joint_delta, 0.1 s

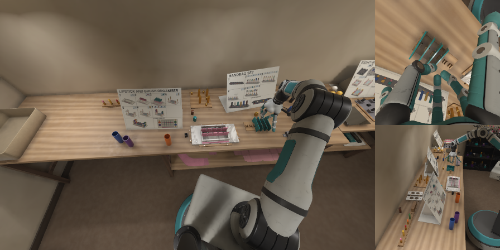R joints 7 54 70 1 56 -106, 723 -75 936, 0 1 -100, -15 99 1, 14, tips 0 -15 146, 111 -36 131, 9 12 147, -9 12 147, -112 -36 129. Torso joints 742. Base. Camera 10 212 1676, 52 20 -83, 36 -93 0

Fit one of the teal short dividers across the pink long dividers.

R531573376494550362500t500500500i504499496m501500500r499501501l500500500
